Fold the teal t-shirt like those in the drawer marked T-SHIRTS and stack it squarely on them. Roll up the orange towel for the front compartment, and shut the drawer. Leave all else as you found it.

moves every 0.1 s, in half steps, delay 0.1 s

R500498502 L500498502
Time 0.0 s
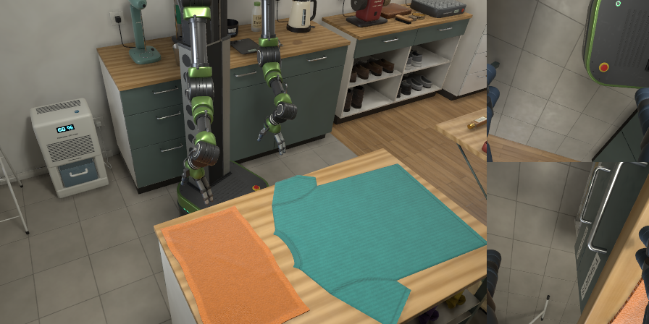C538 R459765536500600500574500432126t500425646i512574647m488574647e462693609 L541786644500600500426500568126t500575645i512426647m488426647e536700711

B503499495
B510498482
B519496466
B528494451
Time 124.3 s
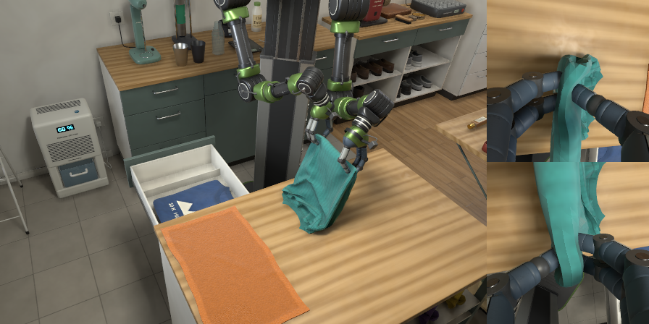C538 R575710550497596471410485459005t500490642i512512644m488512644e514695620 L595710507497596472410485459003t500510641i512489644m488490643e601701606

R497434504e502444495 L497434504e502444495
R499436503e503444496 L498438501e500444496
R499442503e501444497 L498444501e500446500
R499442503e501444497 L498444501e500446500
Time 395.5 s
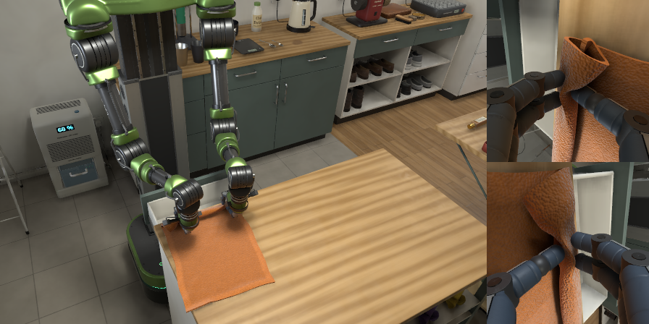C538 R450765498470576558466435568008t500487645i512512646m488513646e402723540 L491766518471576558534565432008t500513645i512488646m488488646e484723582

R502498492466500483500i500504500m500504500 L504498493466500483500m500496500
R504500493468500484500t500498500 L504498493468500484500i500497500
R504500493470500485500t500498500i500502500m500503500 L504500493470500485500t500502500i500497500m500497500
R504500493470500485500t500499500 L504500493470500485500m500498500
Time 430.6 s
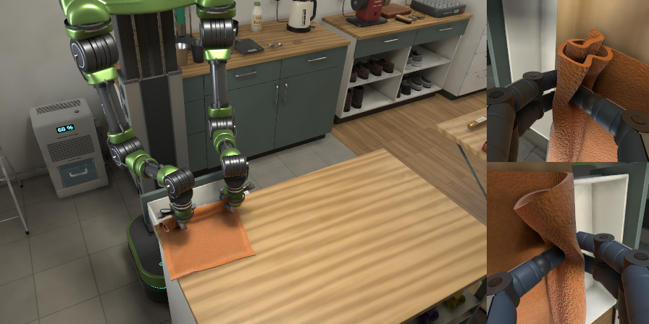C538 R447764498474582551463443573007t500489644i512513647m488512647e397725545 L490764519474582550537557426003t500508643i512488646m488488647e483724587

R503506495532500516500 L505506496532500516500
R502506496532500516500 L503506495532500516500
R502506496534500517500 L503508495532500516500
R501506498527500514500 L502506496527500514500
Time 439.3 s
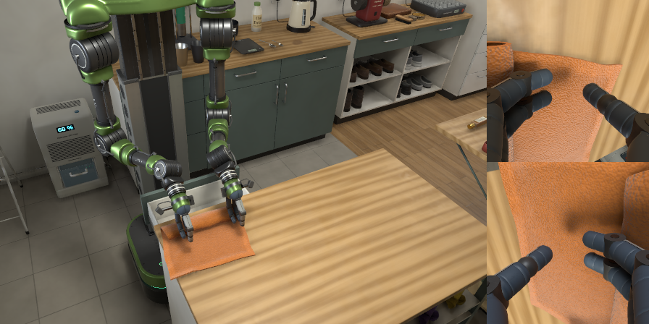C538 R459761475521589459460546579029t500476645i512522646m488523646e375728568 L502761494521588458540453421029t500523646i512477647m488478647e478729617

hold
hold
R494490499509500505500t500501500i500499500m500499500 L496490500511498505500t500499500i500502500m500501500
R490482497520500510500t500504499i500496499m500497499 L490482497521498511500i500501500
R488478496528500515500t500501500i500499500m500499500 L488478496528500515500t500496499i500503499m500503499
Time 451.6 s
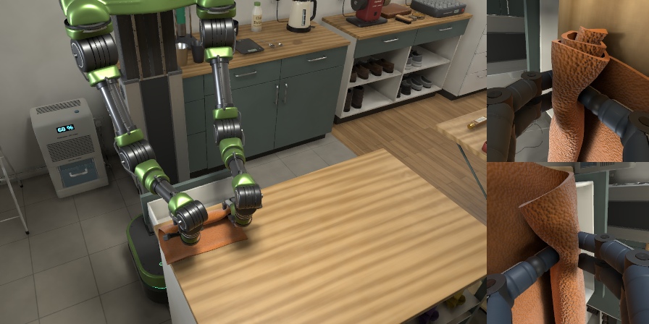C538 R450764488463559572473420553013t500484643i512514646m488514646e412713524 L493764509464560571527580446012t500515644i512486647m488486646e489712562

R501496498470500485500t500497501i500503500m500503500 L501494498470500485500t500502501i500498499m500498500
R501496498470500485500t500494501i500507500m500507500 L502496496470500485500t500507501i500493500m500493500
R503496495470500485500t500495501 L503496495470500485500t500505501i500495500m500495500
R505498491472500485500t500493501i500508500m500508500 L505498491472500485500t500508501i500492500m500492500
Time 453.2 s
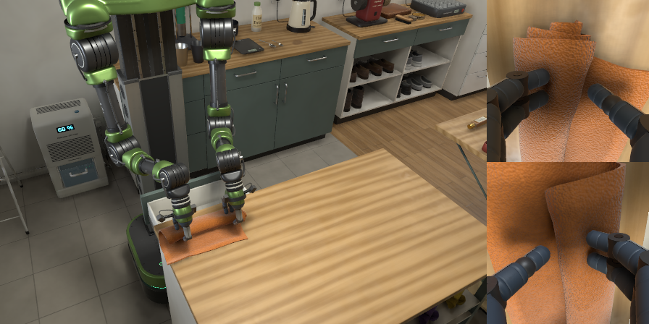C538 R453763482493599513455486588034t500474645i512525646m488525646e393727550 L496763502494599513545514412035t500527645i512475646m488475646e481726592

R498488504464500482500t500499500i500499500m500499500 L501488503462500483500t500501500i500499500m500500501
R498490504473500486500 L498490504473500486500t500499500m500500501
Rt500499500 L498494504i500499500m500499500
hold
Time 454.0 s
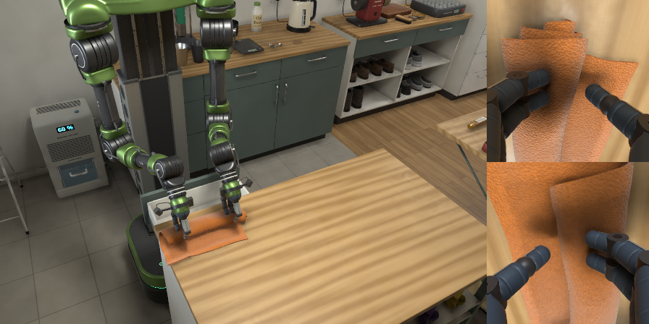C538 R454761481503600493455508589033t500474645i512525646m488525646e384728560 L496761502504600493545492411033t500525645i512475646m488475646e479728605

hold
hold
R496488500504500502500t500499500i500501500m500501500 L496490500504500502500t500501500i500499500m500499500
R492480498505500503500t500498500i500502500m500502500 L492480498505500503500t500502500i500498500
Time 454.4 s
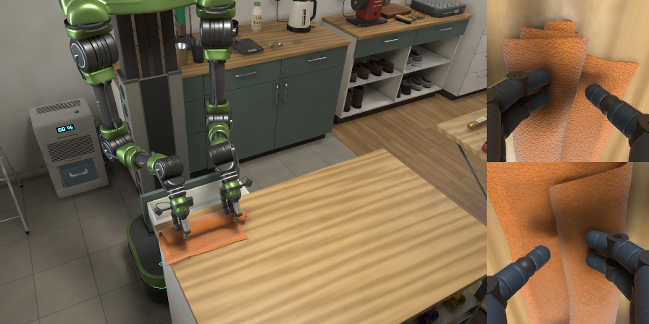C538 R453761481503600493455507589033t500474645i512525646m488525646e384728560 L496761502504600493545492411033t500525645i512475646m488475646e479728605

R490474497507500504500 L490474497509500505500m500499500
R491478500509500505500t500498500i500502500m500502500 L489478499509500505500t500503500i500498500m500498500
R492486507m500502500 L490486506t500502500
R490492515502500501500t500498500i500502500m500502500 L490494515502500501500t500502500i500498500m500497500
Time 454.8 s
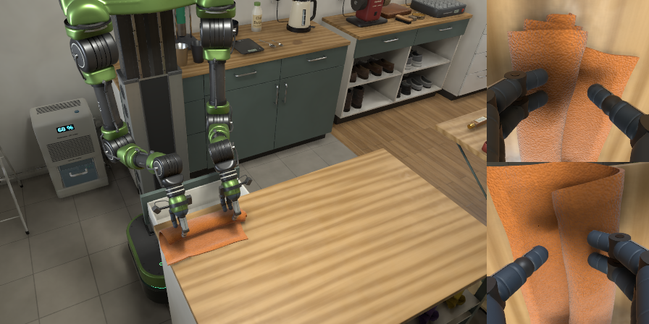C538 R452758481501600498455503589037t500472645i512527646m488527646e386728558 L495758502501600497545497411038t500528645i512473646m488473646e479728601

R486498527i500502500m500502500 L486496527
R482498536t500497500i500503500m500502500 L482498536498500499500t500502500i500498500m500498500
R479498541498500499500t500498500m500502500 L479498541
R478500543498500499500t500498500i500502500m500502500 L479500541496500498500t500503500i500498500m500498500
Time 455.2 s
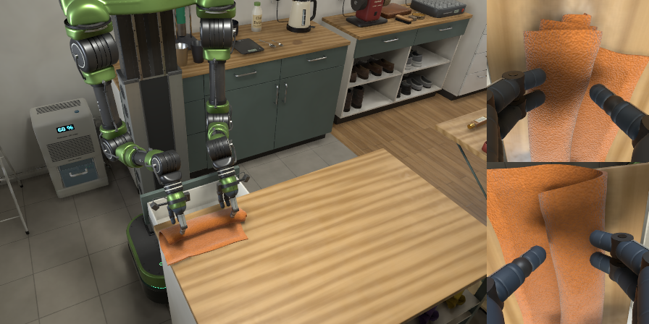C538 R450757485501600498455503589042t500470645i512529646m488529646e384728560 L492757506502600497545497411042t500530645i512471646m488471646e478728604

R480500539496500498500m500502500 L481500537t500502500i500498500
R484502532t500498500i500502500m500502500 L484502532496500498500t500502500i500497500m500497500
R487512525493500496500m500502500 L488512523493500496500i500498500m500498500
R491522518489500495500t500498500i500502500m500502500 L493524519489500495500t500502500i500498500m500498500
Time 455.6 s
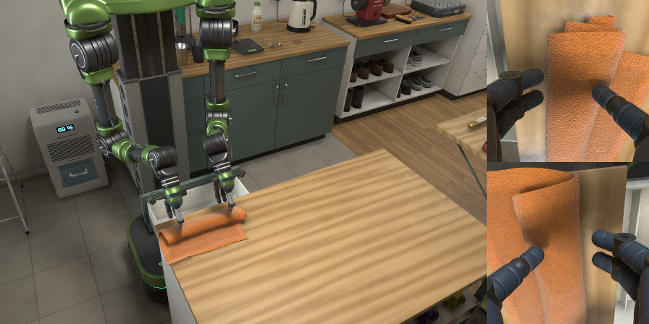C538 R447758491502600496455505589046t500468645i512531646m488531646e378729565 L489758511503600495545495411046t500532645i512469646m488469646e478728611

R494534515486500493500i500502500 L494534512485500494500
R495538511486500493500 L495538511485500494500
R497536505489500495500t500499500 L496536507489500495500
R498530504493500496500 L498530504493500496500
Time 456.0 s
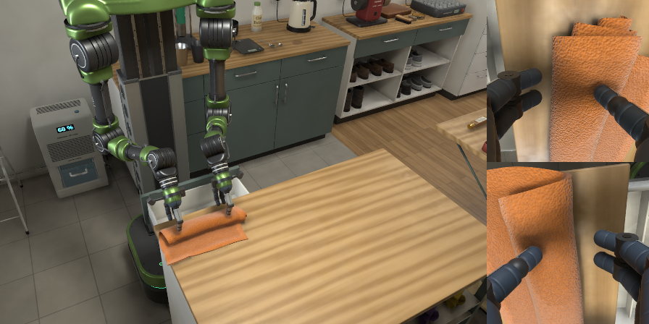C538 R446763493506599489455513589049t500467645i512533646m488532646e372728571 L488763513506599488545487412049t500534645i512468646m488468646e478728619

R499522502 L499522502
R499516502496500498500 L499516502496500498500
R497510505 L497510505
R495506511 L495506511
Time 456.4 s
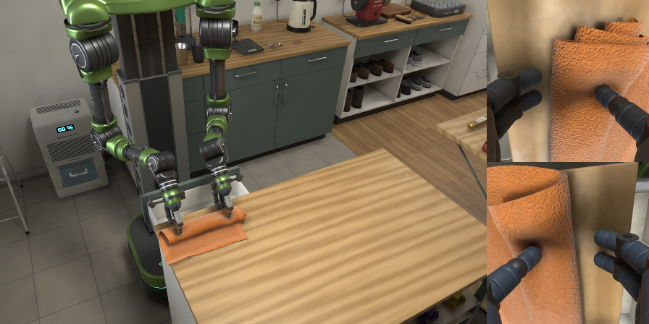C538 R446767493507599486455516588050t500466645i512533646m488532646e370728573 L488767513507599485545483412050t500534645i512468646m488468646e478728622

R491504518 L491502518
R487502525500500500500 L487502525
R482502531t500502500 L485502533500500500500
R479502536t500503500 L483502538t500497500
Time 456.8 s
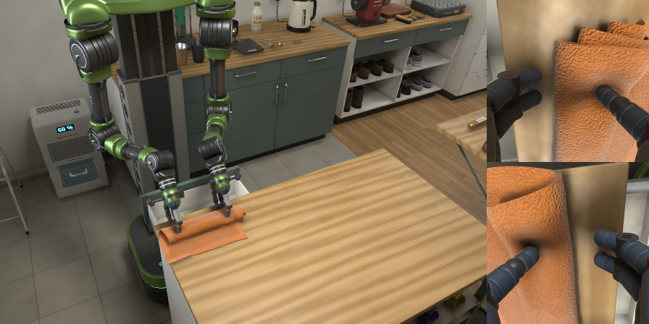C538 R445767495508598485455517588052t500464645i512533646m488532646e368727574 L487767516508598484544482412051t500536645i512468646m488468646e478728625

R480502539500500500500 L481502542
R479502541m500501500 L478502543498500499500i500499500m500499500
R478504543496500498500 L478502547496500498500
R476504546493500496500t500503500i500501500 L476504551493500496500
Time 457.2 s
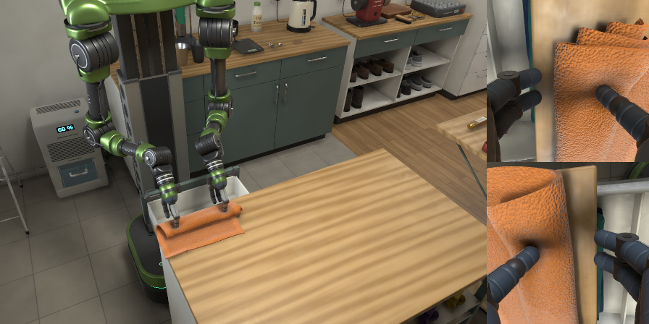C538 R442767501509598484456518588052t500464645i512533646m488533646e362726578 L484767522508598483544481412051t500535645i512467646m488467646e479727631

R474506552491500495500m500501500 L474504554491500495500m500499500
R472506555491500495500m500501500 L472506555489500495500i500499500
R474508547489500495500t500503500 L474506550489500495500
R479508536488502494500i500501500m500501500 L482508540489500495500t500499500i500499500m500499500
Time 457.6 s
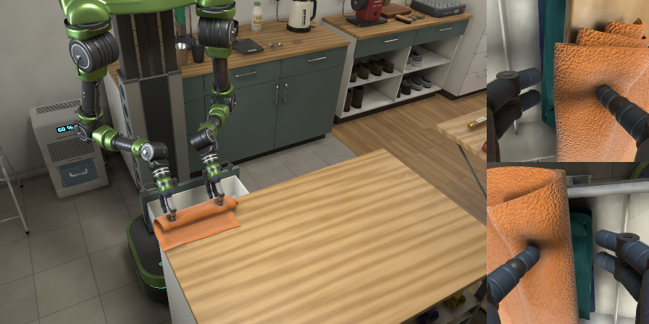C538 R438767509511597478456524586052t500464646i512533646m488533646e352723582 L480768530511597477544475414051t500535645i512467646m488467646e483725641

R485510524481502493500 L489510526482500491500i500499500
R491512513474502489500t500502500i500502500m500502500 L494512515473500486500t500500501i500498500m500498500
R494516508468500484500 L496514507468500484500
R497516505464500482500 L497516505464500482500
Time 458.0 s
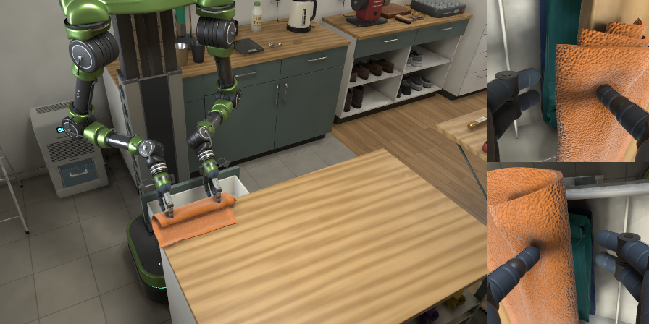C538 R436768513516593467458537583053t500464646i512535646m488535646e342719582 L478769534517593466542462417054t500537646i512465646m488466646e489722648

R498518504463498481500t500501500 L498516504464500482500
R499518502464498482500 L499518502464500482500t500499499
R499514502475498487500 L499514502475500487500
hold
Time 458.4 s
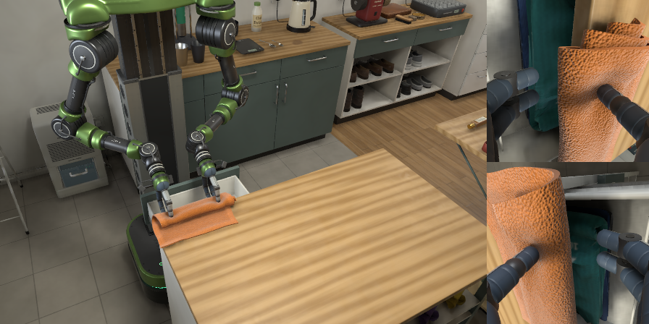C538 R436771513526582449463557573055t500463646i512535646m488535646e334716577 L478771534526582449537443427056t500537646i512465646m488465646e496720650

R500504500 L500502500494500499500
hold
hold
R500502500500502500500 Lt500497499
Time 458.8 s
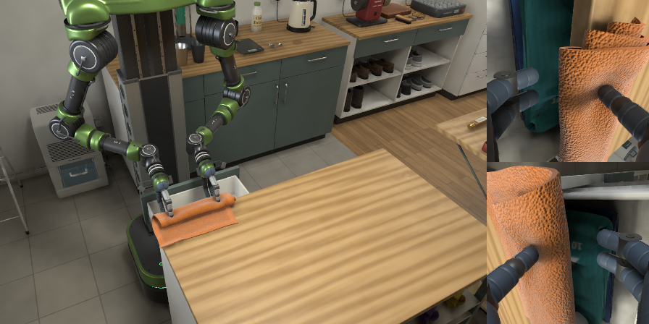C538 R436771513528579446464561571055t500463646i512535646m488535646e333716575 L478771534527579445536439430056t500538646i512465646m488465646e498719650

hold
Lt500497500
hold
R499504497495500497500t500503499i500498500m500498500 L501504498495500497500i500501500m500502500
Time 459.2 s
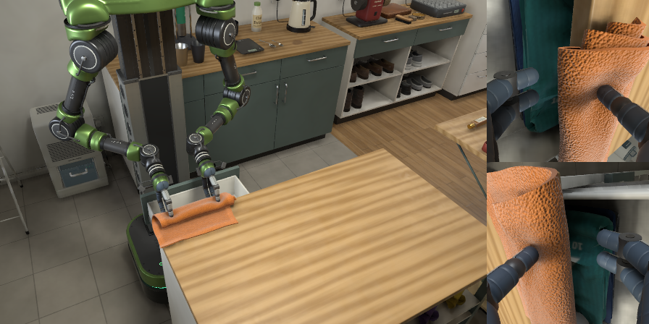C538 R436771513527579445464561571055t500463646i512535646m488535646e333716575 L478772534527579445536439430055t500537645i512465646m488465646e498719650

R500508496484500492500t500506499i500496500m500496500 L502506496482500491500t500494500i500504500m500504500
R501510494473500486500t500502500i500499500m500499500 L503510495472500484500t500499500i500501500m500501500
R504510493466500483500t500505500i500497500m500497500 L503510495466500483500t500495499i500503500m500503500
R504508493466500483500t500501500i500499500m500499500 L504508493466500483500t500499500i500501500m500501500
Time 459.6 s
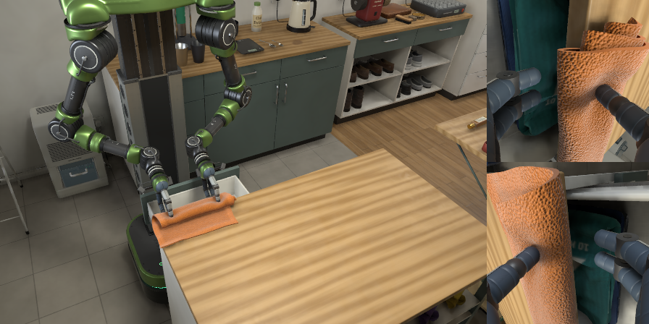C538 R436772512531572438467569564051t500464645i512533646m488533646e333716573 L478772533532572438532430436051t500535645i512467646m488467646e499719649

R504506493472500485500t500504500i500496500m500496500 L504504493472500485500t500496500i500503500m500503500
R504502493479500489500t500505500i500496500m500496500 L503500495479500489500i500503500m500503500
R503500495482500491500 L503498495482500491500t500495500i500504500m500504500
R503498495486500493500t500505500i500495500m500495500 L503498495486500493500t500497500i500502500
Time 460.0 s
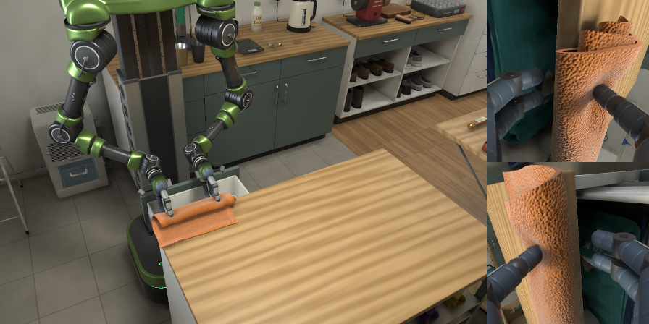C538 R437772511537559428473581552045t500468645i512530646m488530646e334717569 L479773532537558427526419448046t500532645i512469646m488470646e500720646

R503496495489500495500t500505500 L503496495489500495500t500497500i500503500m500503500
R504494493491500495500i500495500m500495500 L501494494493500496500t500495500i500505500m500505500
R503492495t500505500i500495500m500495500 L503492495495500497500
R503492495t500505500i500495500m500495500 L502492496t500495500i500505500m500505500
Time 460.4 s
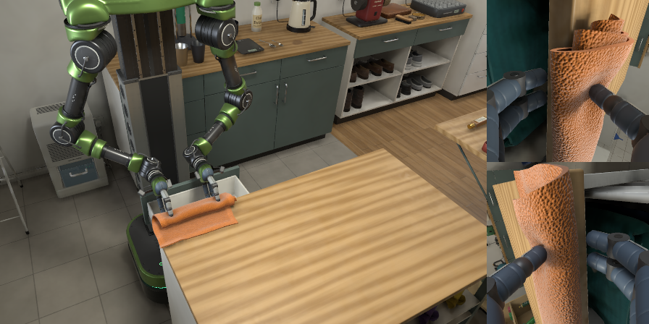C538 R437771510539553424476585547036t500472645i512525646m488525646e335717569 L479772531538552424523415453037t500528645i512473646m488474646e500721645

R503492495i500496500m500496500 L502492496500500500500t500495500i500505500m500504500
R502492496502502501500t500505500i500495500m500495500 L502492496502500501500t500495500m500504500
R502492496504502502500t500505500 L502492496504500502500t500495500i500504500m500504500
Rt500505500 Lt500495500i500504500m500504500
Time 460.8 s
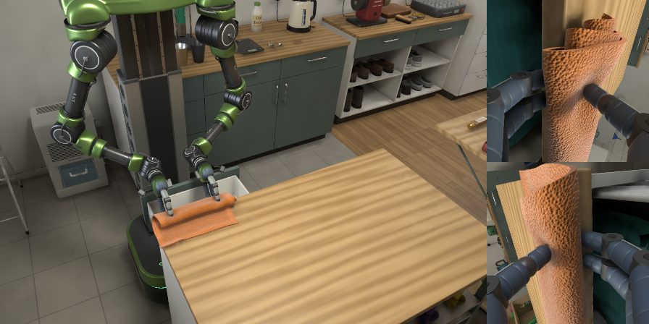C538 R437770509538552424476585547026t500476646i512520646m488520646e335717570 L480770530539552424523415454027t500523645i512478646m488479646e499721645

Rt500502500i500499500m500499500 Lt500497499i500502499m500502499
Rt500505498i500496499m500496499 L500500500502500501500t500494498i500505499m500505499
Rt500508497i500494498m500494498 Lt500491497i500507498m500506498
Rt500509497i500493498m500493498
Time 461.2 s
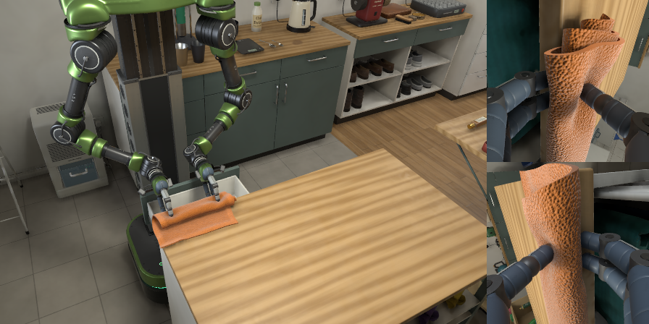C538 R438770509538553424476585548021t500479645i512517646m488517646e335717570 L480770530538553424524415452018t500518644i512483646m488483646e499721645

Lm500504499
Rt500507498 Li500503500m500504500
Ri500496499m500496499 Lt500495499
hold
Lt500494498i500503499m500504499
Rm500496499 Li500504499
Lt500494498
hold
R500498500504500502500 L502498501502500501500m500504499
R504490493514500507500m500496499 L505490494514500507500
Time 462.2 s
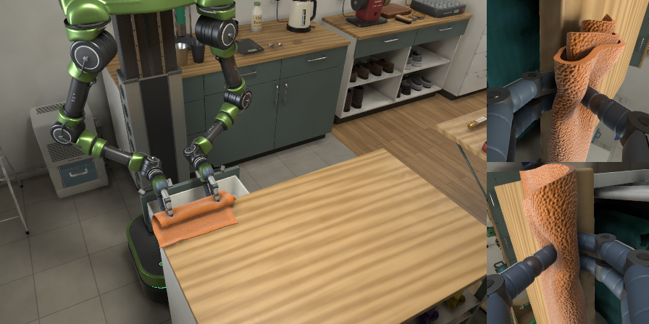C538 R438770509538553424476585548015t500482644i512514645m488514646e335717570 L480770530538553425524415452010t500515644i512488645m488487646e499721646

R508482484527500514500 L510482485527500514500
R510476476537500516500 L512474477536500518500
R513472475540500518500i500496499 L513472475539500520500t500494498
R513472475542500519500t500506498 L513472475539500520500
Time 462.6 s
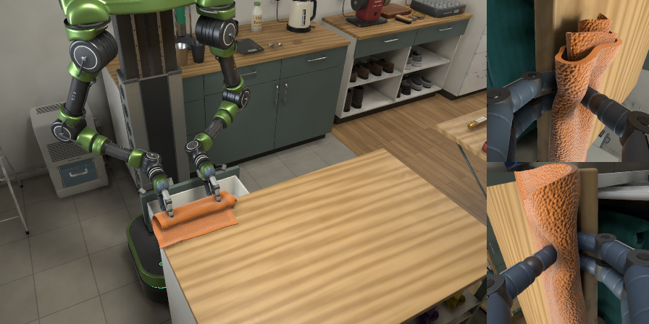C538 R438768507534565432471576558015t500482644i512514645m488515646e336717575 L481768528535564432529424442010t500514644i512487645m488487646e497720648

R515474476541500521500m500495498 L513474475539500520500t500494498i500504499
R513478475541500521500t500506498 L511476474539500520500
R515480476539498520500 L513482475541500521500
R514484478542498519500 L510484476541502521500m500505498
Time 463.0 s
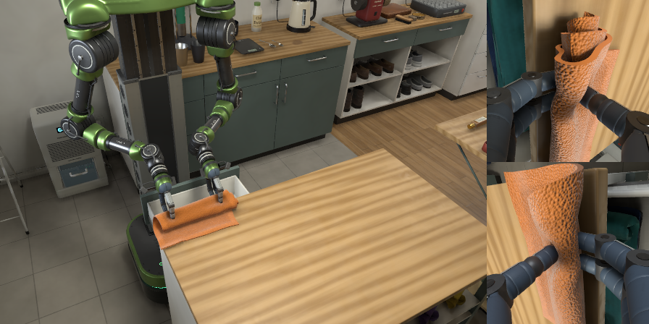C538 R440764503525582449464557574014t500483644i512514645m488514646e343719582 L483764525527582449537443427010t500514644i512487646m488487646e489722647

R513488480544498520500 L512488477543502522500
R513490480543498522500 L509490478543502522500
R512492481543498522500 L509492478543502522500
R512492481543498522500 L508492480543502522500
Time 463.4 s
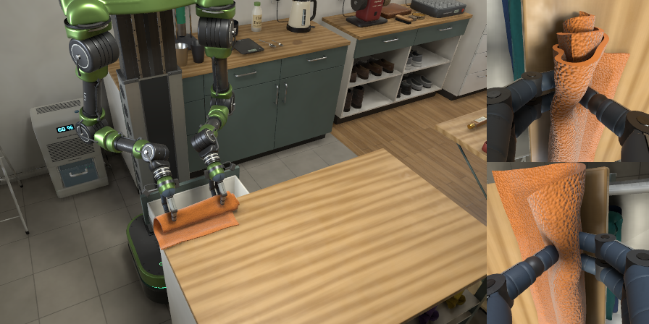C538 R442762500515594470458533585014t500483644i512514646m488514646e356724580 L485763521515594470543467416009t500513644i512487646m488487646e481726637

R512494481545498523500 L510494480543502522500
R512494481545498523500 L510494480545500523500
R512496481545500523500 L510496480545500523500
R511496479543500522500 L511496479545500523500
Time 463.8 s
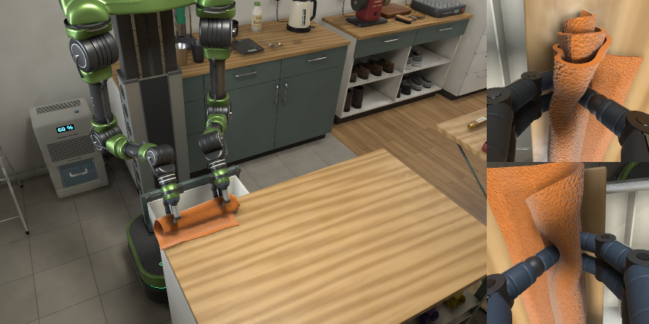C538 R444762497502600495455506589013t500484644i512514646m488514646e372728571 L486762518503600494545494411009t500513644i512487646m488487646e478728621

R512498477543500522500 L511498479545502523500
R512500477545500523500 L512500477545500523500
R511502479545500523500 L511502479545500523500
R511502479545500523500 L511504479545500521500
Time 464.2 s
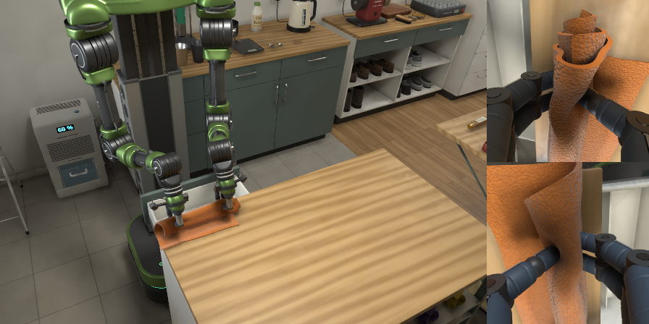C538 R446762494489597520456477587013t500484644i512514646m488514646e386728557 L488762515489597520544523413009t500512643i512486646m488486646e479728602

R511504479545500523500 L511504479543500522500
R510504480541500521500 L510504480541500521500
R507504481537500519500 L509504482537500519500
R508504484534500517500 L508506484534500517500
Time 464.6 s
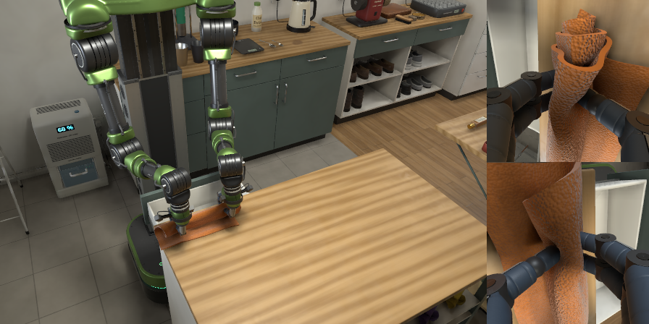C538 R447763490477587544461450577013t500485643i512514646m488514646e398724543 L489763512478587544539549422009t500512643i512486646m488486646e482723585

R508506484532500516500 L508506484532500516500
R508506484532500516500 L507506486532500516500
R507506486534500517500 L507506486532500516500
R507508486534502517500 L507508486534500517500
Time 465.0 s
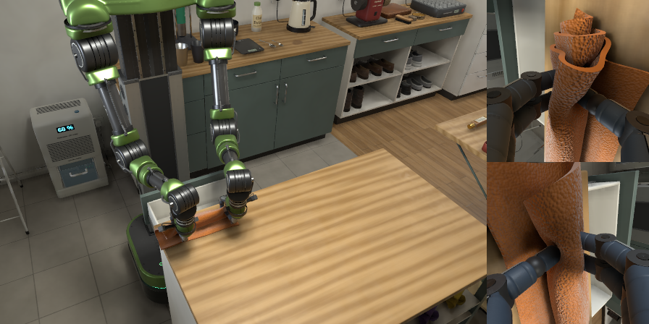C538 R448763488469574560467432566012t500485643i512514646m488514646e405719533 L490763509469574560533567434009t500512643i512486646m488486646e486718572

R506508488530502515500 L506508488532500516500
R505504491521500511500 L504504493521500511500m500506498
L503500499511500505500
R499498502504500502500
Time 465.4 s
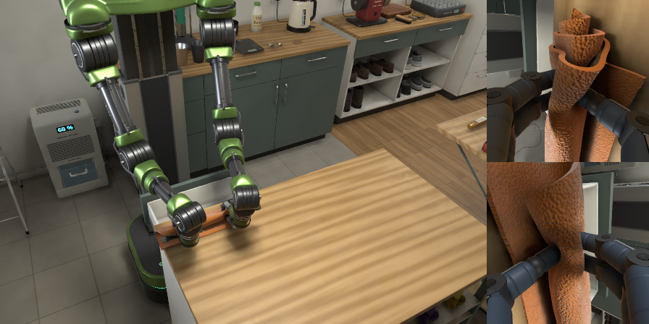C538 R450765486463558572474419552012t500485643i512514646m488514646e412713523 L492765507463559572526581447009t500512643i512486647m488486646e489711560

hold
hold
hold
L500500500
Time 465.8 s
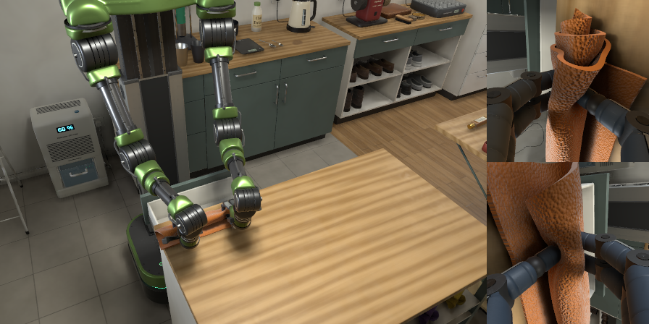C538 R450764486463557573474418551012t500485643i512514646m488514646e413712522 L492764507463558573526582448009t500512643i512486647m488486646e490710560

R499498502495500497500 L500498500495500497500
R500496500486500493500 L500496500486500493500
R500494500477500488500 L500494500477500488500i500505498m500505498
R501492498472500485500m500496499 L500492500472500485500t500501501i500502499m500502499
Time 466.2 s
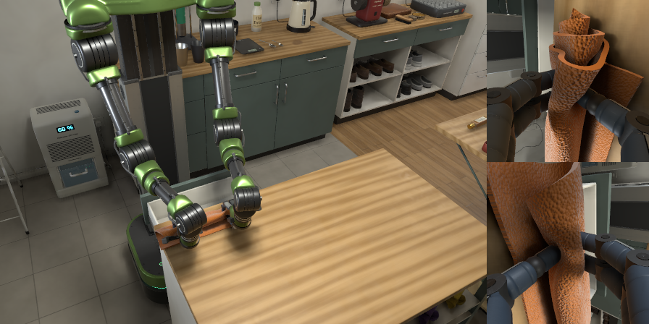C538 R450764485464559572473420553012t500485643i512514646m488514646e412713523 L492764506464560571527580446009t500512643i512486647m488486646e489711561

R501492498470500485500t500503500i500497499m500497499 L501492498470500485500t500509502i500495500m500495500
R502494496470500485500t500499501i500501500m500501500 L502494496470500485500t500510502i500493500m500493500
R503496495472500485500t500494501i500507501m500507501 L503496495472500485500t500511501i500491500m500492500
R504496493475500487500t500492501i500509501m500509501 L504496493475500487500t500507501i500494500
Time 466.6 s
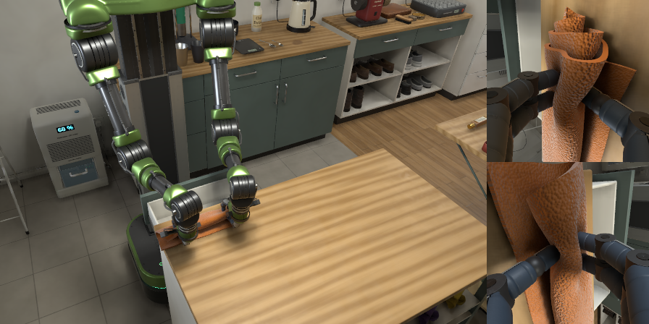C538 R450764485469574560467432566014t500483645i512514646m488514646e407718530 L492764506469574560533567434019t500519645i512482647m488482646e487716569

R505498491479500489500t500491501i500510501m500510501 L505498491479500489500t500505500i500495500m500496500
R505498489480500490500m500508500 L505498489482500491500t500502500
R506500488482500491500t500496500i500505500 L506498488482500491500t500503500i500497500m500497500
R506498488482500491500i500502500m500502500 L506498488482500491500t500502500
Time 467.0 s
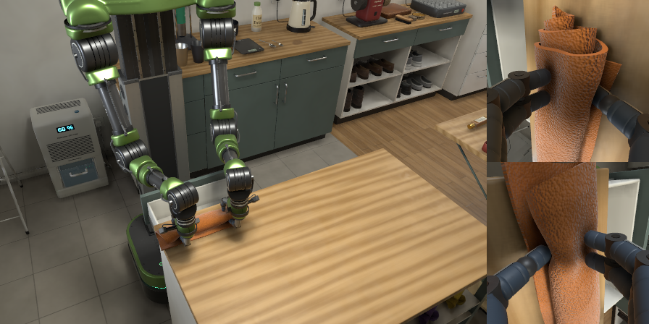C538 R451764483475583550463444574033t500474646i512525647m488525647e404720534 L493764504475583549537555426033t500526645i512476647m488476647e485719574

R505500489482500491500t500497500i500503500m500502500 L506500488482500491500t500503500i500497500m500496500
R505500491482500491500 L505500489482500491500
R505498491479500489500t500499500i500501500m500501500 L505498491479500489500t500501500i500499500m500499500
R504496493472500485500 L503498495472500485500
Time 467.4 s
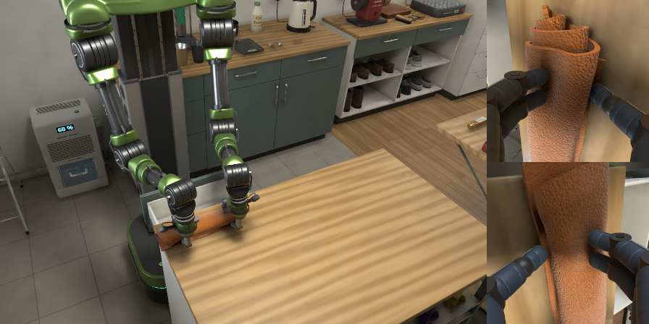C538 R452764480479589541460454579039t500471646i512528647m488528647e402722537 L495764501479589541540546420039t500529646i512472647m488472647e484720577

R503496495466500483500t500503499i500497499m500498499 L502494496466500483500t500497500i500502500m500502500
R502492496461500480500t500506498i500495498m500496499 L501492498463500481500t500494499i500505499m500505499
R501490498461500480500t500502500i500498500m500499500 L501490498461500480500t500491497i500507498m500507498
R501488498461500480500t500503500i500497500m500497500 L501488498461500480500t500491497i500508498m500508498
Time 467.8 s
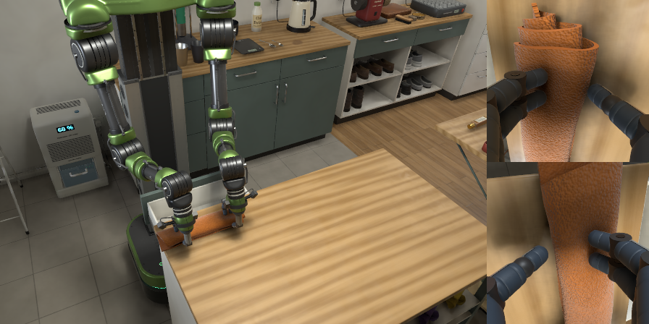C538 R453764478488596525457472586036t500473645i512526646m488527646e397725544 L495763500488596524543527414036t500527645i512473647m488473647e482724585

R501488498461500480500t500499501i500500501m500500501 L501488498461500480500i500506499
R501488498461500480500t500503500i500497500m500497500 L503486499461500480500t500497500m500504500
R500490500467500485500t500499500i500499500m500499500 L500488500465500484500t500507503i500496502m500496502
R499492502478500491500t500499500
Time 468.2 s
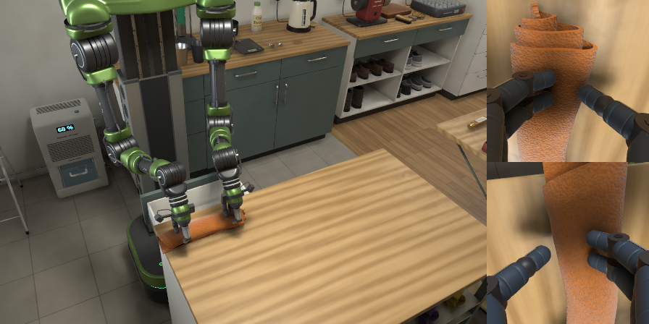C538 R454762477499600502455498589033t500475645i512525647m488526647e390727553 L496762499499600502545502411021t500518643i512481645m488480645e480727596

Rm500499500 Li500495501m500496501
hold
hold
hold
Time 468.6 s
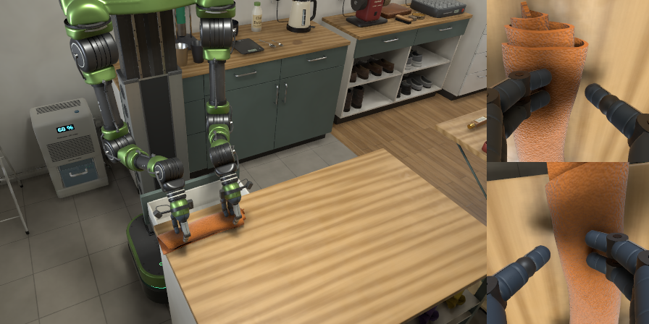C538 R454761477503600493455508589033t500474645i512525647m488525646e386728557 L496761498503600492545492411032t500525646i512476646m488476647e479728601

hold
R500490500505500503500t500499500i500501500m500500501 L499488502504500502500t500501500i500498500m500499500
R502482496509500505500t500498500i500503500m500502500 L499480502507500504500t500503500i500497500m500497500
R504478493512500504500m500502500 L500478500511500505500
